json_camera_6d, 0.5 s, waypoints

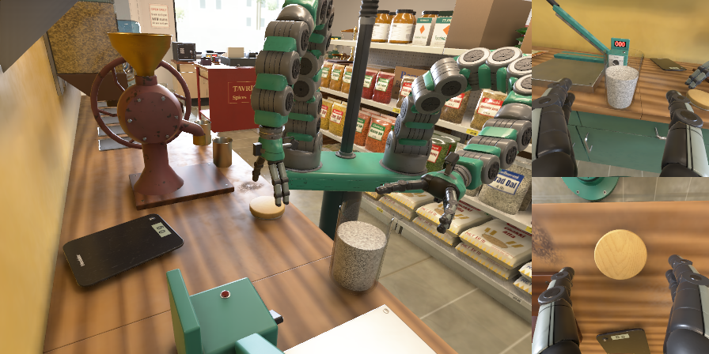R 6 29 838, -4 90 43, 48 40 -78, 126, tips 0 -75 146, 12 74 147, -12 74 147. L 309 60 653, -84 36 -41, -54 -40 74, 126, tips 0 75 145, 12 -74 147, -12 -74 147. Camera 465, 4 -90 -43
{"right": {"position": [0.006, 0.029, 0.838], "rotation": [0.874, -0.179, 0.453, 0.485, 0.396, -0.780], "gripper": 0.126, "thumb": [0.000, -0.075, 0.146], "index": [0.012, 0.074, 0.147], "middle": [-0.012, 0.074, 0.147]}, "left": {"position": [0.309, 0.060, 0.653], "rotation": [-0.098, -0.842, -0.530, -0.536, -0.404, 0.741], "gripper": 0.126, "thumb": [0.000, 0.075, 0.145], "index": [0.012, -0.074, 0.147], "middle": [-0.012, -0.074, 0.147]}}

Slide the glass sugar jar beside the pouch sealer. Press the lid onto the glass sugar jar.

{"right": {"position": [0.006, 0.029, 0.838], "rotation": [0.873, -0.179, 0.453, 0.486, 0.395, -0.780], "gripper": 0.126, "thumb": [0.000, -0.075, 0.146], "index": [0.012, 0.074, 0.147], "middle": [-0.012, 0.074, 0.147]}, "left": {"position": [0.291, 0.083, 0.650], "rotation": [-0.051, -0.879, -0.475, -0.487, -0.393, 0.780], "gripper": 0.126, "thumb": [0.000, 0.075, 0.145], "index": [0.012, -0.074, 0.147], "middle": [-0.012, -0.074, 0.147]}}
